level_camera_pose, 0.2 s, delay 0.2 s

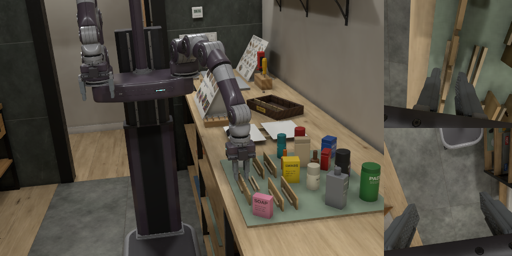R -379 390 1490, 0 100 0, 99 0 12, 94. L 128 652 1278, 0 100 1, 99 0 10, 26. Base. Camera 705, -2 34 94, 100 7 0
R405597622500600500599500512094 L532663570500600501599500510026 B500500500

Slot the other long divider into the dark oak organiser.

R405597623 L532665570501600500599499510026
